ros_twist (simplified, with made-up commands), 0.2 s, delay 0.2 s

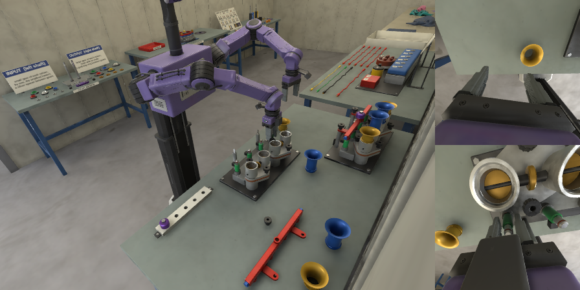R 505 99 87, 1 0 -100, -9 -100 0, 32. L 468 380 169, 0 0 -100, -27 -96 0, 78. Base. Camera 953 -807 781, -54 60 -59, 79 61 -10

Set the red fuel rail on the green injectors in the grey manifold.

right_twist: {linear: {x: 0.004, y: 0.002, z: 0.129}, angular: {x: 0.00, y: 0.00, z: 0.00}}
right_gripper: {position: 0.032}
left_twist: {linear: {x: 0.000, y: 0.000, z: 0.000}, angular: {x: 0.00, y: 0.00, z: 0.00}}
left_gripper: {position: 0.078}
cmd_vel: {linear: {x: 0.000, y: 0.000}, angular: {z: 0.00}}
